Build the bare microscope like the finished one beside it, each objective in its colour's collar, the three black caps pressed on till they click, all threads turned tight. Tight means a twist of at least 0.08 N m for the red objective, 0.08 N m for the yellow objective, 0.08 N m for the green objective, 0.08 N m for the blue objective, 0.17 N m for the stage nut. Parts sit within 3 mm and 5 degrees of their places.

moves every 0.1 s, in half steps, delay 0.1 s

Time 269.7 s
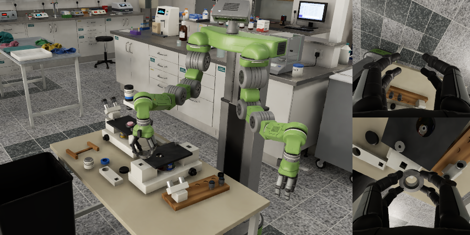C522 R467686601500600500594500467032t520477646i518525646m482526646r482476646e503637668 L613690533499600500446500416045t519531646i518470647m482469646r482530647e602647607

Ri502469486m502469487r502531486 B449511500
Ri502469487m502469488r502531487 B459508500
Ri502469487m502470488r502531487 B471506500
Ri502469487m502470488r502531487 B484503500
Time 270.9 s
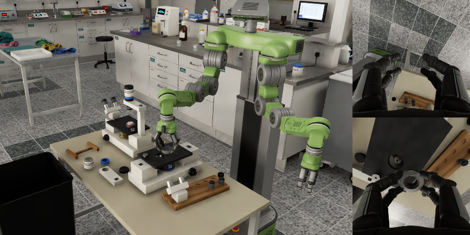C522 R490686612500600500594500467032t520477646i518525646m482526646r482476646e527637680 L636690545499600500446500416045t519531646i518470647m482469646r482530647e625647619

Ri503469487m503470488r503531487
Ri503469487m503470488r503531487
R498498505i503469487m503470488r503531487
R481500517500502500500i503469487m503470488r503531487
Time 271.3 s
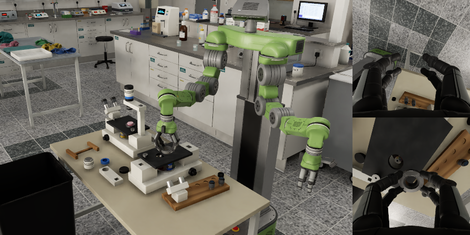C522 R490686612500600500594500467032t520477646i518525646m482526646r482476646e527637680 L636690545500600500446500416045t519531646i518470647m482469646r482530647e625647619

R463506530500506500500i503469487m503470488r503531487
R453508537500506500500i503469487m503470488r503531487
R456508533500506500500i503469487m503470488r503531487
R472502521i503469487m503470488r503531487
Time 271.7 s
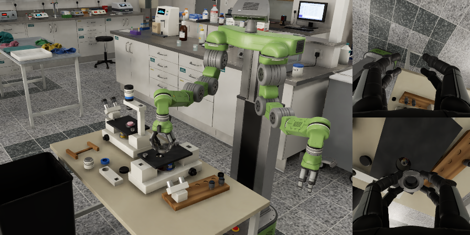C522 R484687617500600500593500464032t520477646i518525646m482526646r482476646e524638682 L636690545499600500446500416045t519531646i518470647m482469646r482530647e625647619

Ri503469487m503470488r503531487
Ri503469487m503470488r503531487
Ri503469487m503470488r503531487
Ri503469487m503469488r503531487
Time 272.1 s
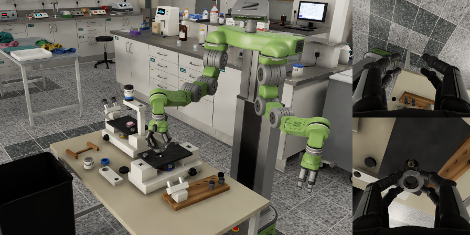C522 R480688619500600500593500463032t520477646i518525646m482526646r482476646e522639683 L636690545499600500446500416045t519531646i518470647m482469646r482530647e625647619

Ri503469486m503469487r503531486
R501504508i503469486m503470487r503531486
R506514517i503469487m503470488r503531487
R509520525i503469487m503470488r503531487
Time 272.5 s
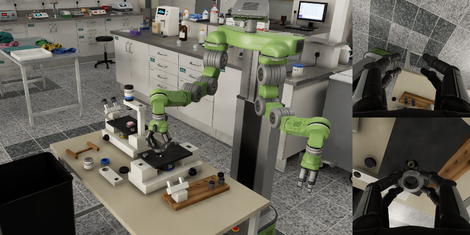C522 R481689620500600500593500463032t520477646i518524646m482526646r482476646e522639683 L636690545500600500446500416045t519531646i518470647m482469646r482530647e625647619

R510522526498500501500i503469487m503470488r503531487
R507520521i503469487m503470488r503531487
R503520512i503469487m504470488r504531487
R502518504i504469487m504470488r504531487
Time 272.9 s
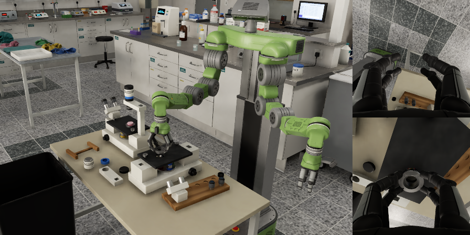C522 R482693624499600500593500463032t520477646i518524646m482526646r482476646e525644687 L636690545499600500446500416045t519531646i518470647m482469646r482530647e625647619

R501514502i504469487m504470488r504531487
R501512502i504469487m504470488r504531487
R500512504i504469487m504470488r504531487
R500512504i504469487m504470488r504531487
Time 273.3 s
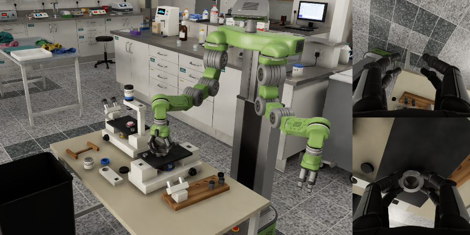C522 R482697624499600500593500463032t520477646i518524646m482526646r482476646e525646688 L636690545500600500446500416045t519531646i518470647m482469646r482530647e625647619

R499510503i504469487m504470488r504531487
R501506502i504469487m504470488r504531487
Ri504469487m504470488r504531487
Ri504469487m504470488r504531487
Ri504469487m504470488r504531487
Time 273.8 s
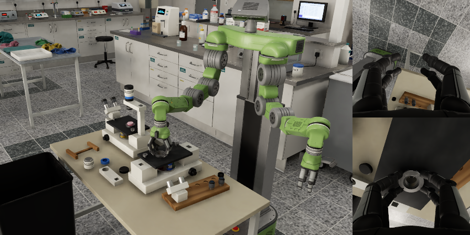C522 R482699624500600500593500463032t520476646i518525646m482526646r482475646e525648688 L636690545499600500446500416045t519531646i518470647m482469646r482530647e625647619

Ri504469487m504470488r504531487
Rt499510497i502484495m502484496r502517495
Rt500501500i500499500m500499500r500501500
Rt500499500i500501500m500501500r500499500
Rt500499500i500501500m500501500r500499500
Rt500499500i500501500m500501500r500499500
Rt500498500i500502500m500502500r500498500
Rt499491500i500509500m500509500r500491500
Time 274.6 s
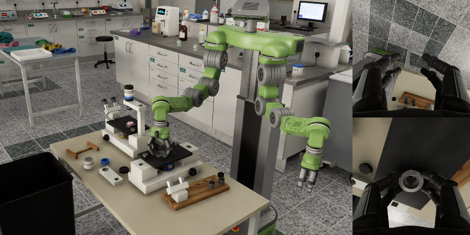C522 R482699624499600500593500463037t520473647i518527646m482528646r482473646e525648688 L636690545499600500446500416045t519531646i518470647m482469646r482530647e625647619

Rt498489500i500511500m500511500r500490500
Ri500511500m500511500r500490500
Rt499498500i500508501r500493500
Rt500501500m500505501
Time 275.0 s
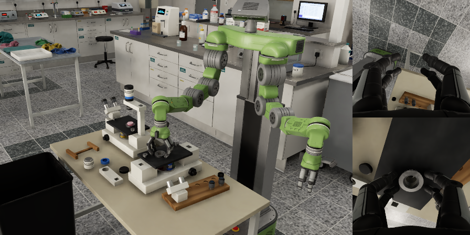C522 R482699624500600500593500463056t518463647i518536646m482537646r482464646e525648688 L636690545499600500446500416045t519531646i518470647m482469646r482530647e625647619

Rr500499500
Rm500498500r500503500
Rm500497500r500504500
Ri500501500m500496500
R501492502i500500501
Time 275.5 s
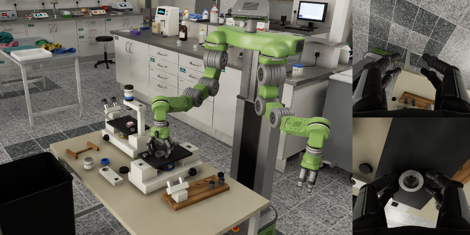C522 R482698624500600500593500463058t518464647i518538646m482539646r482463646e525647688 L636690545499600500446500416045t519531646i518470647m482469646r482530647e625647619

R501476502
R503456512500504500500t500505500i500495500m500495500r500505500
R510444531500508500500t500511500i500489499m500490500r500511500
R515454563500514500500t500511500i500488499m500488500r500511500
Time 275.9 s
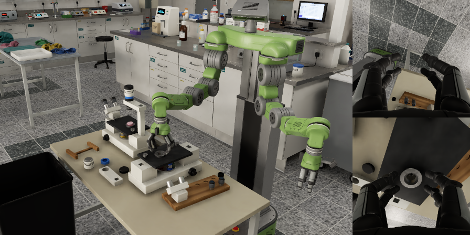C522 R483693625500600500592500461053t518467647i518536647m482535647r482466646e525646688 L636690545500600500446500416045t519531646i518470647m482469646r482530647e625647619

R520474598500518500500t500505500i500489500m500494500r500505500
R518496622502522499500t500503500i500495500m500495500r500504500
R509510632502522499500t500502499m500497499
R502516631502522499500t500510497i500489496m500486496r500514496
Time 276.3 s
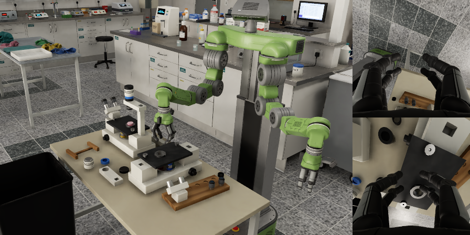C522 R486688645499600499586500449033t518476647i518525647m482526647r482475646e531648701 L636690545499600500446500416045t519531646i518470647m482469646r482530647e625647619

R496518631501522497500t500502499i500496499m500497499r500503499
R490518629502522499500t500508498i500486496m500488497r500512496e535510578 Le499502498
R486520629504522498500t500495502i500505502m500505502r500494502e534514570
R481518629504522498500e529516559
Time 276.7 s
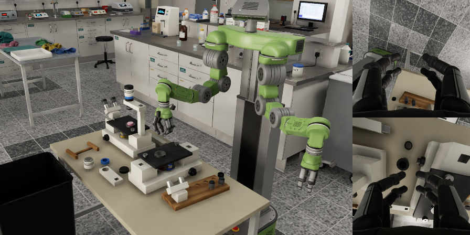C522 R485691668499600498579500438020t518481645i518517644m482518644r482483644e538653719 L636690545499600500446500416045t519531646i518470647m482469646r482530647e625647619

R476518632502522499500e525516550
R471516630502522499500
R469516630502522499500
R465514628502522499500
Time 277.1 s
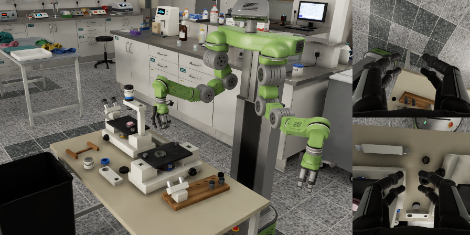C522 R480695696500600499567499426031t518477647i518523646m482523646r482477646e544656731 L636690545499600500446500416045t519531646i518470647m482469646r482530647e625647618

R463512627502522499500
R460512626502522499500
R456512625503522501500
R451512625503522501500
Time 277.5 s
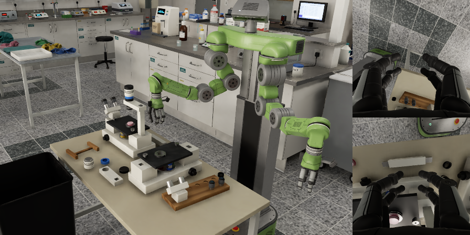C522 R472698722500600499554499416031t518476647i518523646m482523646r482477646e545657736 L636690545499600500446500416045t519531646i518470647m482469646r482530647e625647618

R449512624503522501500
R445514621502522499500
R442516619502522499500
R438522616501522502500
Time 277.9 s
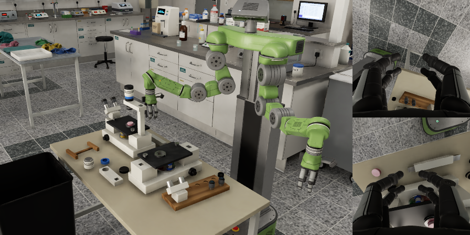C522 R461700746501600499541499409031t518476647i518523646m482523646r482477646e536658740 L636690545499600500446500416045t519531646i518470647m482469646r482530647e625647618

R436530610501522502500
R434546602503522501500
R435566589503522501500
R445576569502520504500
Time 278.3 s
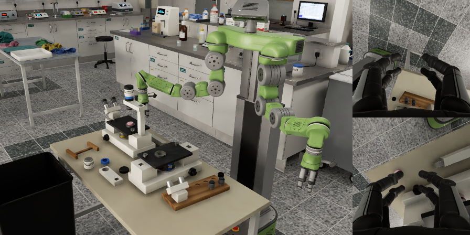C522 R448708767501600499526499404031t518476647i518523646m482523646r482477646e522659748 L636690545499600500446500416045t519531646i518470647m482469646r482530647e625647618

R458574548502518504500
R475554527502512504500
R490526511
hold
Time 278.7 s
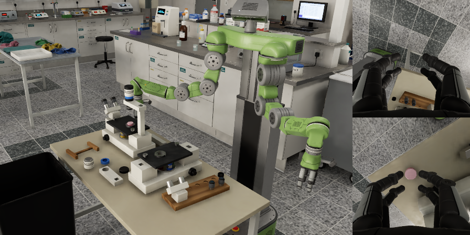C522 R440721775501600499516499401031t518476647i518523646m482523646r482477646e513662753 L635690545500600500446500416045t519531646i518470647m482469646r482530647e625647618

hold
hold
R501500502
hold
R503502501
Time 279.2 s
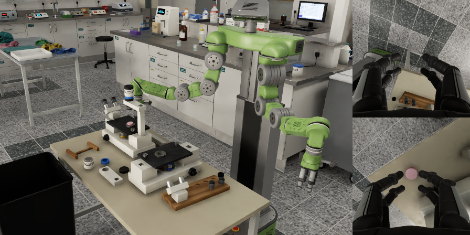C522 R440721775500600500516500401031t518476647i518523646m482523646r482477646e514663753 L636690545500600500446500416045t519531646i518470647m482469646r482530647e625647618

hold
hold
hold
R501520502
R501540502500502500500
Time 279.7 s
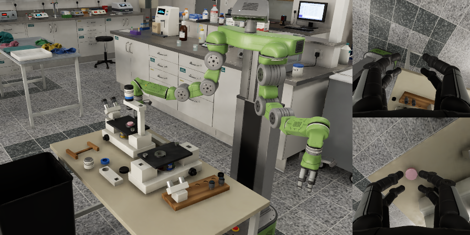C522 R440721775500600500516500401031t518476647i518523646m482523646r482477646e514663753 L636690545500600500446500416045t519531646i518470647m482469646r482530647e625647618

R502552499
R500546500
R503530501
hold
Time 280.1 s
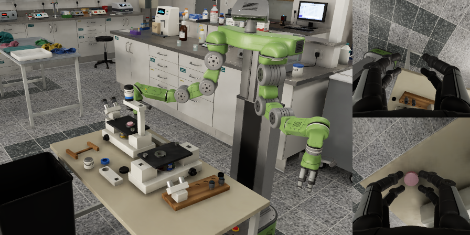C522 R440729775500600500515500401031t518476647i518523646m482523646r482477646e514666753 L636690545500600500446500416045t519531646i518470647m482469646r482530647e625647618

hold
Rt500503500i500498500m500498500r500502500
Rt500505500i500496500m500496500r500504500
Rt500505500i500496500m500496500r500504500
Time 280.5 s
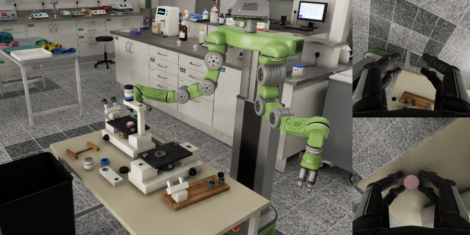C522 R440732776500600500515500401030t518477647i518523646m482523646r482477646e514666753 L636690545500600500446500416045t519531646i518470647m482469646r482530647e625647618

Rt500505500i500495500m500496500r500504500
Rt500505500i500496500m500496500r500504500
Rt500505500i500496500m500496500r500504500
Rt500505500i500495500m500499500r500505500
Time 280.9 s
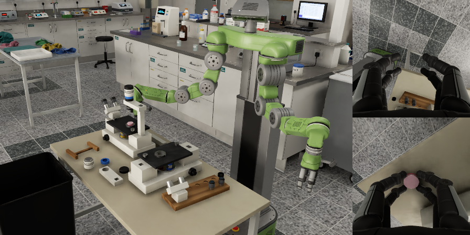C522 R440732776500600500515500401018t518484647i518518646m482518646r482482646e514666753 L636690545500600500446500416045t519531646i518470647m482469646r482530647e625647618

Rt500499500m500501500r500500501
Rt500503499i500497499m500496499r500503499
Rt500507497i500492496m500488496r500509496
Rt500510496i500490496m500486495r500512495
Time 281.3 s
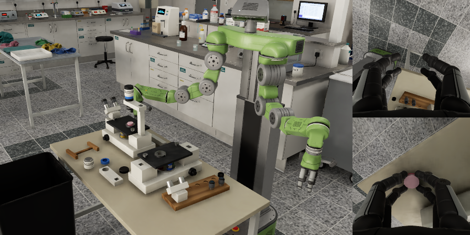C522 R440732776500600500515500401014t518485647i518515647m482518647r482483647e514666753 L636690545500600500446500416045t519531646i518470647m482469646r482530647e625647618

Ri500490496
Rr500511496
Ri500490496
Ri500489496m500488496r500511496
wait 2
Rt500508497r500512496
Rm500487495r500512495
R500498500t499509496i500488495
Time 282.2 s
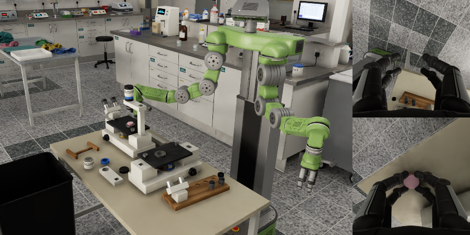C522 R440732776500600500515500401009t519488646i518514646m482515646r482486646e514666753 L636690545500600500446500416045t519531646i518470647m482469646r482530647e625647618

Rr500513495
Rm500486495
R503498501
Ri500487495m500485494r500514494
R503496501t499509496
R503486501i500486494
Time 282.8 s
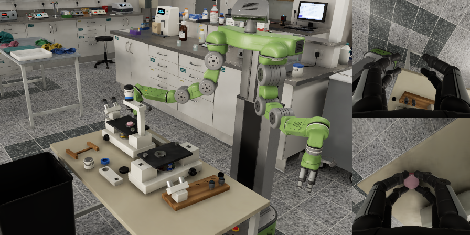C522 R440732775500600500515500401009t519489646i518514646m482515646r482486646e514666753 L636690545500600500446500416045t519531646i518470647m482469646r482530647e625647618

R502470499500498500500
R502446499500492500500
R506424495500484500500
R517402484500478500500
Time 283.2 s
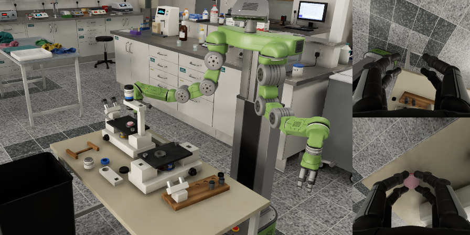C522 R441726775500600500517500402009t519489646i518513645m482515646r482486646e514665753 L636690545500600500446500416045t519531646i518470647m482469646r482530647e625647618

R531396466499474498500
R547406444499470498500
R559428423499470498500
R565454405499470498500
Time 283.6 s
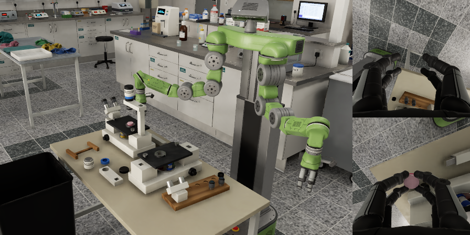C522 R446706769499600500535501406009t519489646i518513645m482515646r482486646e520660749 L636690545500600500446500416045t519531646i518470647m482469646r482530647e625647618

R567472395499470498500
R566486389499470498500
R561494387499470498500
R556498387498470496500
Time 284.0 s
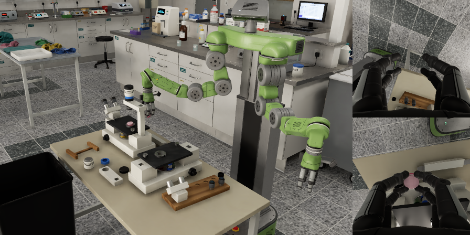C522 R459699748499600501553501415009t519489646i518513645m482515646r482486646e533659741 L636690545500600500446500416045t519531646i518470647m482469646r482530647e625647618

R555498383498470496500
R549498381497470499500
R547498380497472499500
R542496380499472498500
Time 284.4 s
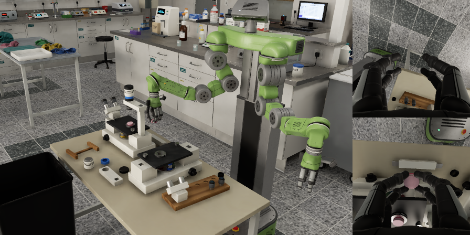C522 R470698724499600501570501428009t519489646i518513645m482515646r482486646e543659736 L636690545500600500446500416045t519531646i518470647m482469646r482530647e625647618

R540494379499470498500
R537490378497470499500
R534488377497470499500
R530484377497470499500i501487494m501484493r501514494
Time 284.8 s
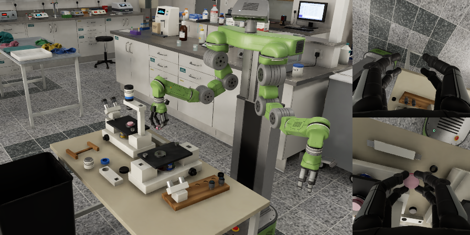C522 R477697702499600501581501442009t519489646i518513645m482515646r482486646e544659731 L636690545500600500446500416045t519531646i518470647m482469646r482530647e625647618

R525482377497470499500
R522478374498470501500
R518476374498470501500i501487495m501485494r501514494
R514474375497470499500e468460429 Le500502500
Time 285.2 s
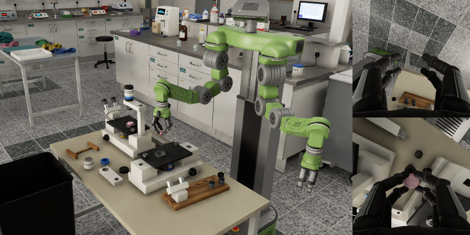C522 R483694674499600501593501462008t519488646i518513645m482515646r482486646e539656721 L636690545500600500446500416045t519531646i518470647m482469646r482530647e625647618

R512472376497472499500e467456423
R508470376498474501500e466458415
R501470377498478501500e466462410
R494470375497486499500 Le499494498
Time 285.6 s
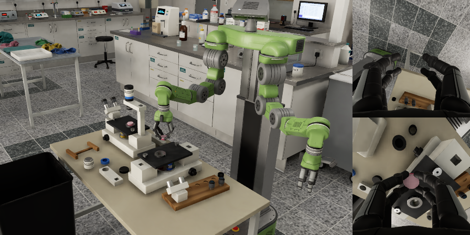C522 R486688648500600501598501481009t519488646i518513645m482515646r482486646e532648705 L636690545500600500446500416045t519531646i518470647m482469646r482530647e625648618

R488478380
R482492401496498502500i501487495m501485494r501514494
R478506427i501487495m501485494r501514494
R485508461i501487495m501485494r501514494
